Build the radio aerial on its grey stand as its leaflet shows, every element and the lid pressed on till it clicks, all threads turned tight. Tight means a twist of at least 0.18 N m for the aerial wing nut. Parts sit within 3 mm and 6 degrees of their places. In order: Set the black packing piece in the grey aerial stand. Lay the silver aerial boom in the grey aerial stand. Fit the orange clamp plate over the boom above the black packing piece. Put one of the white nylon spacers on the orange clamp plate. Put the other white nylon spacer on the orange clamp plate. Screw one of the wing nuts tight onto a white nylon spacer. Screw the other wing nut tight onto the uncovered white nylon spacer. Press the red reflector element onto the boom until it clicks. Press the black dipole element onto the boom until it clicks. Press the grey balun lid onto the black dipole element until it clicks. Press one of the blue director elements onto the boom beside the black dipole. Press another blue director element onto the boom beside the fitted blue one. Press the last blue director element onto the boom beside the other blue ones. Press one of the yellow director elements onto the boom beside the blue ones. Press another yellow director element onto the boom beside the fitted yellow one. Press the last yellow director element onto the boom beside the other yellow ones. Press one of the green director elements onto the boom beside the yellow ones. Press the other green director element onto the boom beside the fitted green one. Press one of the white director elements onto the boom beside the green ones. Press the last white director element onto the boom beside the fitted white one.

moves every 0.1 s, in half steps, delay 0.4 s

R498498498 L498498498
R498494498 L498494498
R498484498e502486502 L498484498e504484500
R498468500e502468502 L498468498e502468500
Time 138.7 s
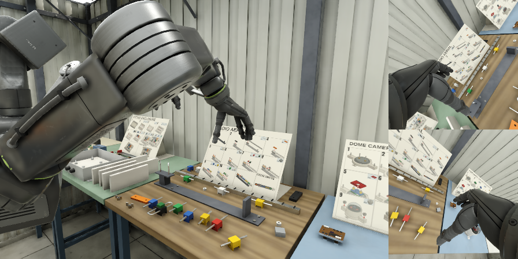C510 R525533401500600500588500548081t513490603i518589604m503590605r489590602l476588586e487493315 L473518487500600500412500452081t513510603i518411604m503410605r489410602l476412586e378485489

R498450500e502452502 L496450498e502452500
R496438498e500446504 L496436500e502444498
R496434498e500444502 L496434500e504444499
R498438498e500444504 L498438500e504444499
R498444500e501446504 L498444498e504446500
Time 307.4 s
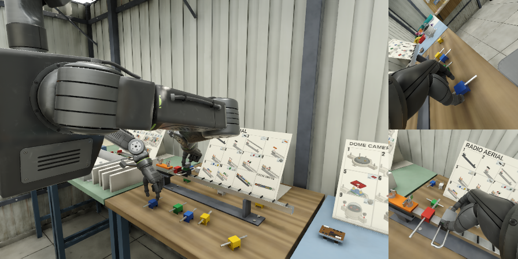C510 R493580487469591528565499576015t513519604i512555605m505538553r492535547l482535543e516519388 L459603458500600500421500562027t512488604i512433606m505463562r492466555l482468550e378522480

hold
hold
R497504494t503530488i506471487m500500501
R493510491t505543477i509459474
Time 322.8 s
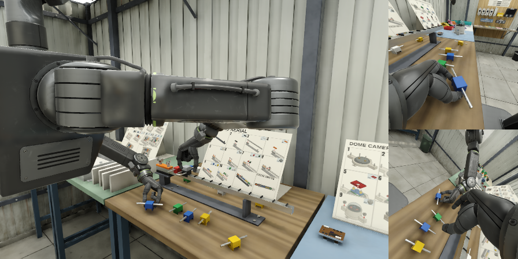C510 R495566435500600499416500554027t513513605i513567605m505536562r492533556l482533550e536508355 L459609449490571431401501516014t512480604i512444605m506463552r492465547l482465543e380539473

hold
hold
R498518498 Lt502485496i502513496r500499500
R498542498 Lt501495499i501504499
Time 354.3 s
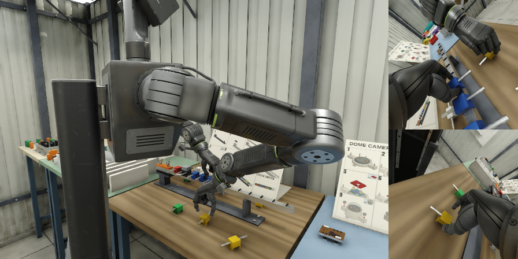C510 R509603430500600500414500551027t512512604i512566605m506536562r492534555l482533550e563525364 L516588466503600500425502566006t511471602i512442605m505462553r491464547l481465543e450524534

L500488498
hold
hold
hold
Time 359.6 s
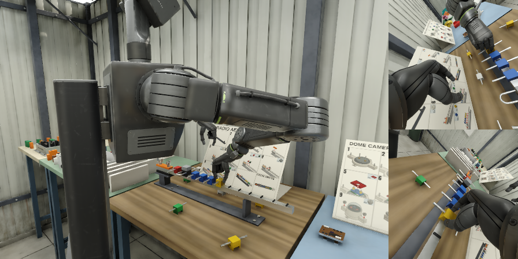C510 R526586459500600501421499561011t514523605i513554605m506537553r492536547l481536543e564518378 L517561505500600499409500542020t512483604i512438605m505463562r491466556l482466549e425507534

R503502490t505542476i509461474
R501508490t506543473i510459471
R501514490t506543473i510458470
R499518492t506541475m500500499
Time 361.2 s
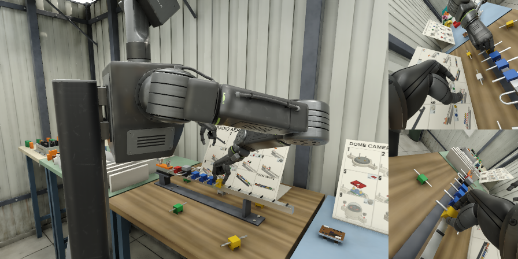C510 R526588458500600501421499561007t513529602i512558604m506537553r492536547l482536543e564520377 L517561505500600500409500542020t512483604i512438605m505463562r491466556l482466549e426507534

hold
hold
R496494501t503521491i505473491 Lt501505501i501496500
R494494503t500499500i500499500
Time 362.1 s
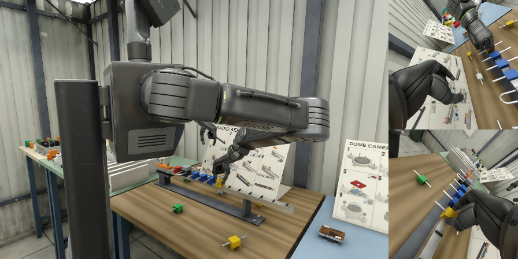C510 R526587458500600500421500561010t513525604i512558605m506537553r492536547l482536543e564518378 L517561505500600500409500542025t513487605i513434605m505463562r491466556l482466549e425507534

R535450446500526500500t500495500i500501500m500499503r500500501l500499502 L509530408500516498500
R557456414500542500500t499493501i500499500m500499506r500497503e514448387 L513538383500520500500
R572462392500552500500m500499506r500498505l501498505 L515542365502522500500e598528508
R579466381500558500500t500496501m500500505r500499503l500499502 L514546357502524500500
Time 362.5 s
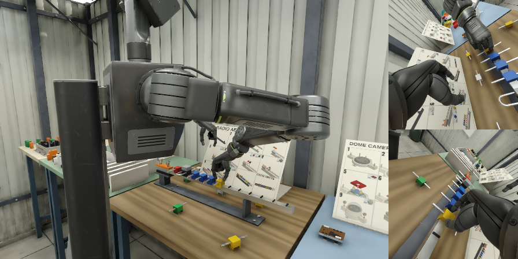C510 R526583458500600500421500562012t513525603i512562605m506537553r492536547l482536543e565515376 L517562501500600499410500544027t512488604i512433605m505463562r491466556l482466549e428507535

R580466379500560502500t500498501m499500504r500500502l501498503 L514546355500524498500
R580468377498562502500r500500502l500499502 L512548352498526500500
R582468379498562500500 L514548353498526500500
R582468377498562500500m500501501r500500502 L514548355500526500500
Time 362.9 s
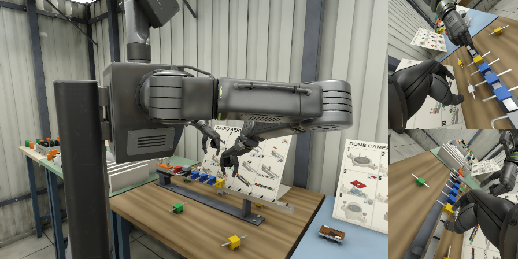C510 R536575444500600501439500579018t513519604i512562605m506536558r492534551l482534546e566506354 L520569482500600500416500554027t512488604i512433605m505463562r491466556l482466549e443512536

R582468379498562500500r500500502l500500501 L514548355500524498500e629570437
R579468381498560500500l500500501 L514548355500524498500e622568425
R576470389498556500500m500500501l500500501 L514548355498524498500e616564414
R565474401498550500500 L514548355498524500500
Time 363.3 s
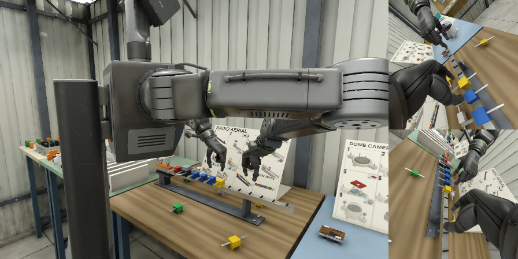C510 R550569423500600501471499596019t513517605i512562605m505536561r492534553l482533549e557503327 L523578457500600500425500566027t512488604i512433605m505463562r491466556l482466549e465523531

R555480418498542500500 L514548357498524500500
R540484440498532500500 L513546361500524498500
R527488459498522500500 L512546371500524498500
R513492479 L509546392500520498500
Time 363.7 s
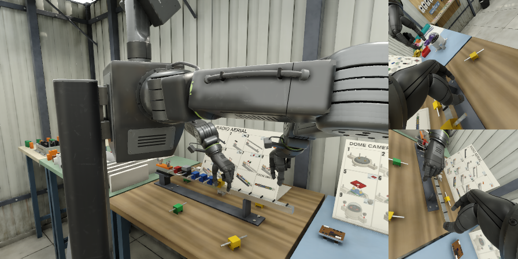C510 R564564403500600501506499600020t513517605i512562605m505537562r492534555l482533550e543503309 L525586431500600500436500577027t512488604i512433605m505463562r491466556l482466549e486535517

R505496491 L506546416498516500500
L504544452
L502538480
L500526498
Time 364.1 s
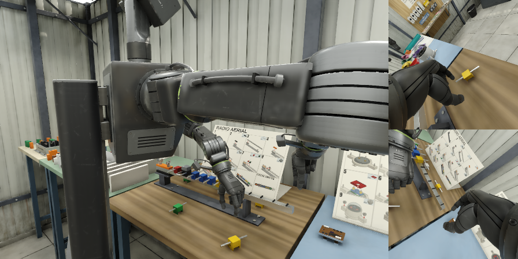C510 R571562392500600500525500597020t513517605i512562605m505536562r492534555l482533550e536504303 L528595407500600500447500585027t512488604i512433605m505463562r491466556l482466549e499543498

L498512502500500498500
hold
L498500502
hold
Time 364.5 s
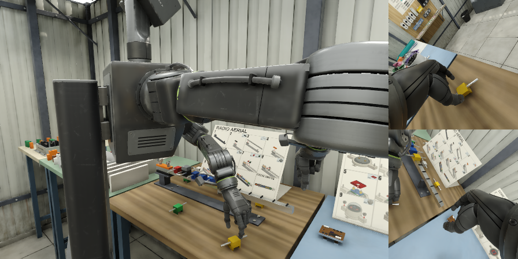C510 R572561392500600500525500597020t513517605i512562605m505536562r492534555l482533550e536504303 L529602398500600500452500588027t512488604i512433605m505463562r491466556l482466549e500547491

hold
hold
hold
R496498503
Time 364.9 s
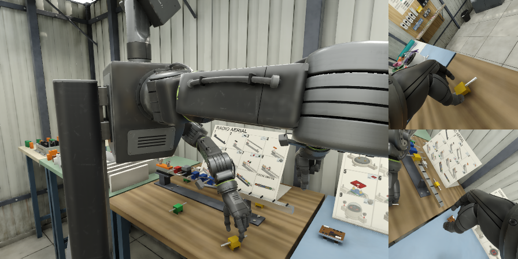C510 R572561392500600500525500597020t513517605i512562605m505536562r492534555l482533550e536504303 L529603398500600500452500588027t512488604i512433605m505463562r491466556l482466549e500548491

R495498505 L496500503
R495498505
hold
L498498502
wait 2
L498510500500502500500t500495500i500505500l501501501
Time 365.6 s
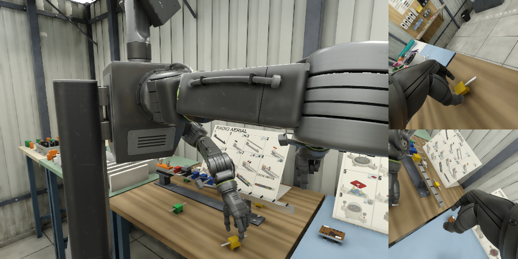C510 R571561392500600500525500597020t513517605i512562605m505536562r492534555l482533550e537504303 L529603399500600500452500588027t512488604i512433605m505463562r491466556l482466549e500548491

L500520500t500494500
L500526500500502500500i500506500
L498522500t500496500i500506500
L498514502t500496500i500506500
Li500506500
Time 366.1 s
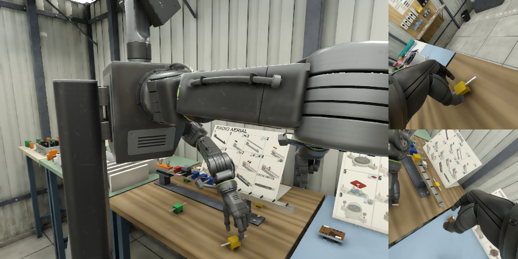C510 R571561392500600500525500597020t513517605i512562605m505536562r492534555l482533550e537504303 L529604399500600500452500588024t512486604i512435606m505463562r491466556l482467550e499548491

Lt500496500i500506500
Lt500496500i500506500
Lt501500500i500502499
Lt501493498i502508497m500500499r500500499l500500499
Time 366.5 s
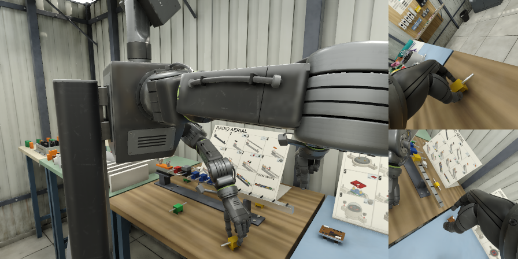C510 R571561392500600500525500597020t513517605i512562605m505536562r492534555l482533550e537504303 L529608399500600500453500588015t512480604i512442606m505463562r491466556l482467550e499549490

Lt501486496i502514495m500500497r500500497l500500498
Lt501481494i503517494
Lm500500497l501500498
L496496501i503517494m500500497r500500498l501500498e506490501
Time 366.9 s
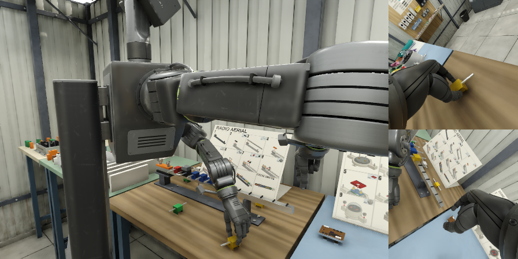C510 R571561392500600500525500597020t513517605i512562605m505536562r492534555l482533550e537504303 L529608399500600500453500588013t513480605i512445606m505463562r491466556l482467550e499549490

L498478504r500500498e509482505
L499456512500498500500t502483495m500500497r500500498l500500498
L500432532500494500500
L503416557500490500500m500500498r500500498l500500498
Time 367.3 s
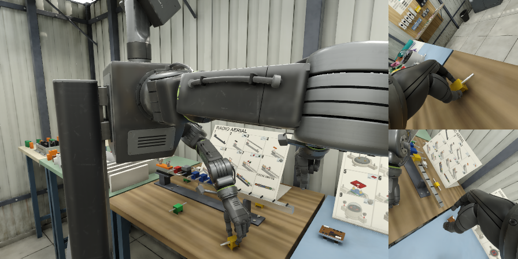C510 R571561392500600500525500597020t513517605i512562605m505536562r492534555l482533550e537504303 L529608399500600500453500588010t513478604i513447605m506463559r491467553l482467548e499549491

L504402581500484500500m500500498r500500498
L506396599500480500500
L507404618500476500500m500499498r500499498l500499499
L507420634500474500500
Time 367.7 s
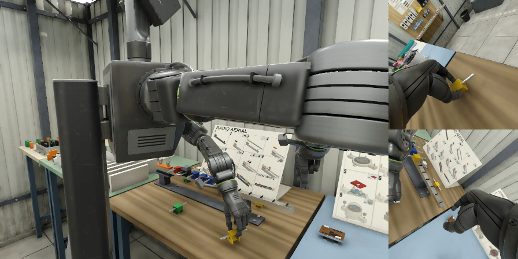C510 R571561392500600500525500597020t513517605i512562605m505536562r492534555l482533550e537504303 L529600402500600500451500587010t513478604i513447605m506463556r492467551l482467546e500544496

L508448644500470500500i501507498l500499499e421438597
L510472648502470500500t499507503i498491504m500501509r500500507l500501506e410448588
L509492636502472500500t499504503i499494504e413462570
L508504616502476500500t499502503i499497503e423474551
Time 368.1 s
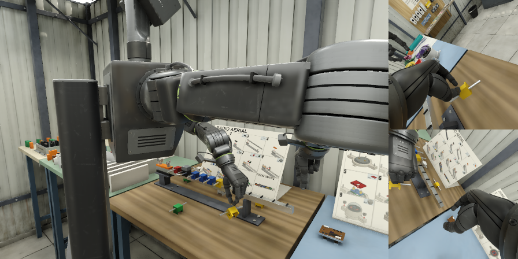C510 R571561392500600500525500597020t513517605i512562605m505536562r492534555l482533550e537504303 L531583419501600500441501581000t514467601i515458601m506463553r492466549l482467544e492533512

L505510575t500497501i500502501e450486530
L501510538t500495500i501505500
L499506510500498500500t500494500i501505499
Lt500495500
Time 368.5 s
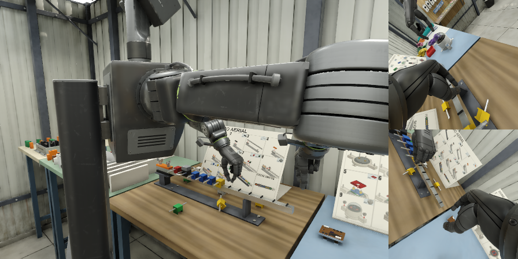C510 R571561392500600500525500597020t513517605i512562605m505536562r492534555l482533550e536504303 L533578443501600500428501569001t513471604i514452605m506464561r492466554l482467549e477526526

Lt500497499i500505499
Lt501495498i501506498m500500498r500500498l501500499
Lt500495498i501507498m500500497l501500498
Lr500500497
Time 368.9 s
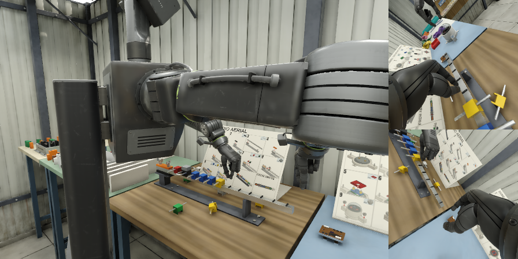C510 R571561392500600500525500597020t513517605i512562605m505536562r492534555l482533550e536504303 L534580450501600500425500566000t513467605i514456606m506463562r492466555l482467550e474525527

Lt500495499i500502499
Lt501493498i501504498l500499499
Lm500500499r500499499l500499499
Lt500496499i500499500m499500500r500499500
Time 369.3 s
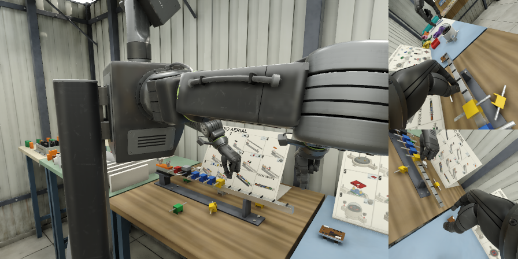C510 R571561392500600500525500597020t513517605i512562605m505536562r492534555l482533550e536504303 L534580450501600500425500566000t512467605i514459605m506463560r492466553l482467548e474525527

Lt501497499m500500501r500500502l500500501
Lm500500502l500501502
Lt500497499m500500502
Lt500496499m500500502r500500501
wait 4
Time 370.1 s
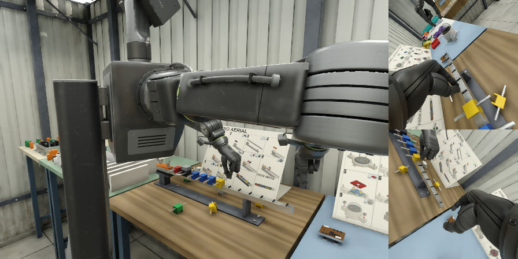C510 R571561392500600500525500597020t513517605i512562605m505536562r492534555l482533550e536504303 L534580450501600500425500566000t512468605i514459605m505463562r492466554l482467549e474525527

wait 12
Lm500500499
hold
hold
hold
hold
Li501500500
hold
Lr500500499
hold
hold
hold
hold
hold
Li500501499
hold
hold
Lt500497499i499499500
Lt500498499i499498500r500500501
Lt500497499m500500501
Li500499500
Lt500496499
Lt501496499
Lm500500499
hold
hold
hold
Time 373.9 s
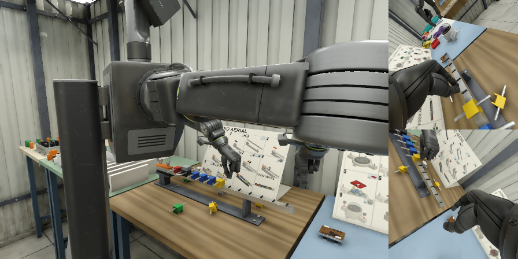C510 R571561392500600500525500597020t513517605i512562605m505536562r492534555l482533550e536504303 L534580450501600500425500566000t512468605i515458605m505463561r492466554l482467549e474525527

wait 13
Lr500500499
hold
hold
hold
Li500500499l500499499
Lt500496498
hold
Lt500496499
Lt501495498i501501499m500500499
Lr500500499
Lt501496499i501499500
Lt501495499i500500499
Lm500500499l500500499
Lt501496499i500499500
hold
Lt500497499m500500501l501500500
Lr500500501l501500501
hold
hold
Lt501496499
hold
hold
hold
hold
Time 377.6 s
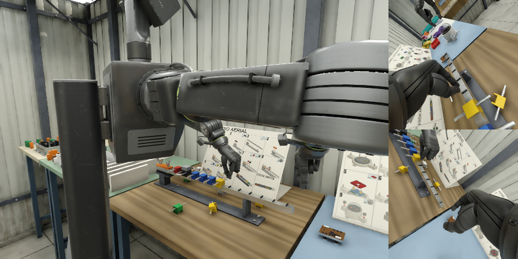C510 R571561392500600500525500597020t513517605i512562605m505536562r492534555l482533550e536504303 L534580450501600500425500566000t512468604i515459605m505463559r492466553l482467548e474525527

hold
hold
hold
hold
hold
hold
hold
Li499498500
Li500498500
Li500498500
Li500499500
hold
hold
hold
hold
hold
hold
hold
hold
hold
hold
hold
hold
hold
hold
hold
hold
Lt500497499
hold
hold
hold
hold
Lr500500499
Lm500500499
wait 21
Lt501496499
hold
hold
hold
hold
L492494517500498500500t500497499
L483488536500496500500t500504500i500491502m500500501r500500501
L474478561500492500500t500515500i499480502m500500502r500500502l500500501
L468472579500490500500t500522500i498471502m500500503
L461466600500488500500i498479499r500500502
L456462613500486500500t501510499i499490498l500501501
L450460625500484500500
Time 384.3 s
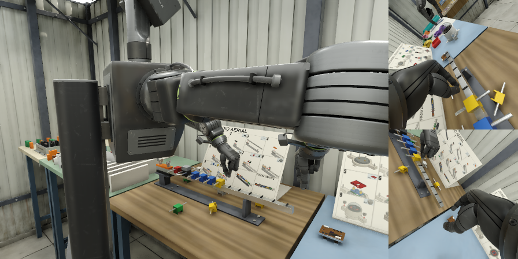C510 R571561392500600500525500597020t513517605i512562605m505536562r492534555l482533550e536504303 L532578455501600500423500564001t512471604i515452607m505463560r492466554l482467548e469523530

L448458629500484502500t501500500
L449456631500482502500i499501500
L450456629500482502500
L452458625500484500500t500499500
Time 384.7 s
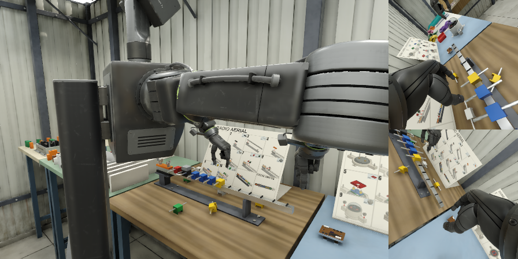C510 R571561393500600500525500597020t513517605i512562605m505536562r492534555l482533550e536504303 L525572474501600500418501558028t512489604i514433606m505463562r492466555l482467550e450515535

L455462617500486500500
L459468602500488502500t500499500
L468472583500488502500t500499500
L476478562
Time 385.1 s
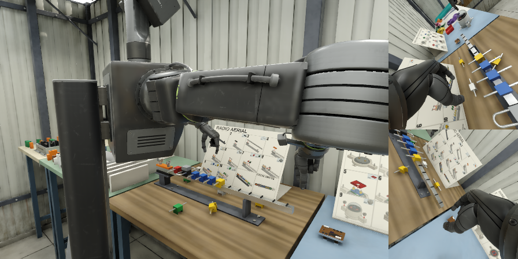C510 R571561393500600500525500597020t513517605i512562605m505536562r492534555l482533550e537504303 L517565496501600500413501549027t512488604i513434606m505463562r492466556l482467550e428508535

L483484542502494500500
L489492523
hold
hold
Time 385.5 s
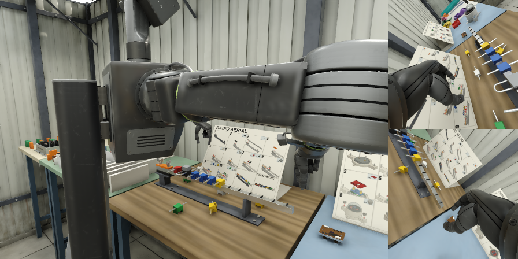C510 R571561393500600500525500597020t513517605i512562605m505536562r492534555l482533550e537504303 L511560512500600499410501543026t513488604i513434606m505463562r492466556l482467550e418505532

hold
L498498498
hold
L498498498
